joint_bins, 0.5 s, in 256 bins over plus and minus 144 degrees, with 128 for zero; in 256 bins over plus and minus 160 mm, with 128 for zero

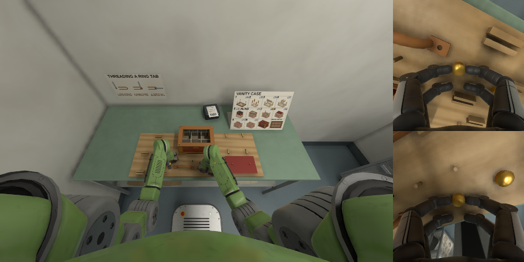R joints -22 -11 17 83 146 112 -85, 369 -72 11, -6 2 -100, -34 -94 0, 20, tips 19 -18 131, 18 19 131, -18 17 131, -18 -17 131. L joints -2 -12 23 76 147 101 81, 434 190 10, 6 2 -100, -35 94 0, 20, tips 18 18 130, 18 -18 130, -18 -17 131, -18 18 130. Torso joints 846. Base. Head 0 56. Camera 103 0 880, 56 0 -83, 0 -100 0

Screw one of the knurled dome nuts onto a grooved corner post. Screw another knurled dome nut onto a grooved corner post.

128 128 128 128 128 128 128 6 128 137 126 128 118 125 128 118 125 128 138 125 128 128 128 128 128 128 128 7 128 119 126 128 139 126 128 139 125 128 117 125 128 128 128 128 128 128
